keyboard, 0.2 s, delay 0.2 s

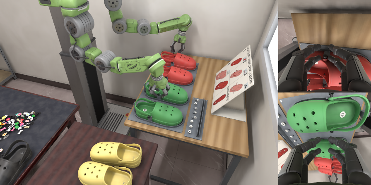R 93 755 854, 14 96 26, -90 2 43, 18, tips 18 -17 146, 18 17 146, -18 18 147, -18 -18 147. L 269 832 1435, -19 98 -2, 93 17 -32, 19, tips 18 18 147, 18 -17 147, -18 -18 147, -18 18 147. Base. Camera 898, -2 66 75, 100 3 0

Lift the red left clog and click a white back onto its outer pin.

L> d5 r24 s6 k1 q1 l3 x1
